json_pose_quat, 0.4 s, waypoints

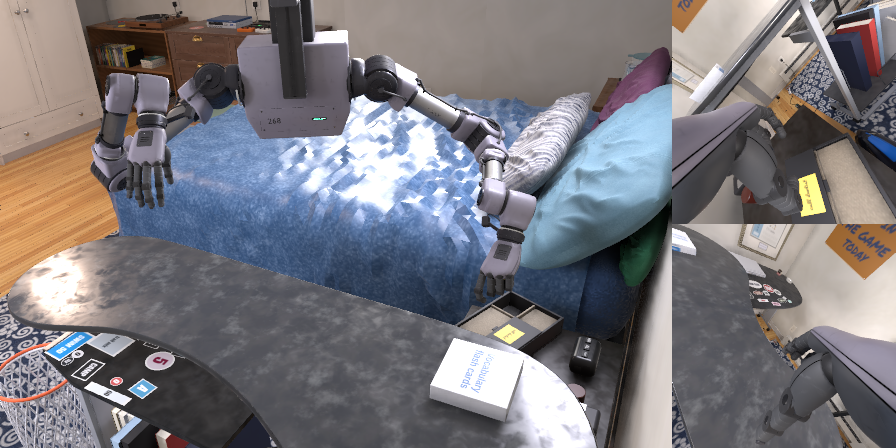R 420 -284 1081, 0 0 -100, 100 0 0, 96, tips 15 -12 123, 26 105 124, 5 106 125, -16 106 122, -40 102 103. L 431 473 769, 8 7 -99, -78 62 -2, 36, tips 15 -12 113, 24 -81 115, 5 -44 74, -11 -40 66, -27 -38 59. Base. Camera 1593 151 1621, -88 -4 -48, -1 100 -5
{"right": {"position": [0.420, -0.284, 1.081], "rotation": [0.000, 0.706, 0.708, 0.002], "gripper": 0.096, "thumb": [0.015, -0.012, 0.123], "index": [0.026, 0.105, 0.124], "middle": [0.005, 0.106, 0.125], "ring": [-0.016, 0.106, 0.122], "little": [-0.040, 0.102, 0.103]}, "left": {"position": [0.431, 0.473, 0.769], "rotation": [0.049, -0.435, 0.899, 0.014], "gripper": 0.036, "thumb": [0.015, -0.012, 0.113], "index": [0.024, -0.081, 0.115], "middle": [0.005, -0.044, 0.074], "ring": [-0.011, -0.040, 0.066], "little": [-0.027, -0.038, 0.059]}, "base": [0.000, 0.000, 0.000]}

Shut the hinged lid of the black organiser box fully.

{"done": true}
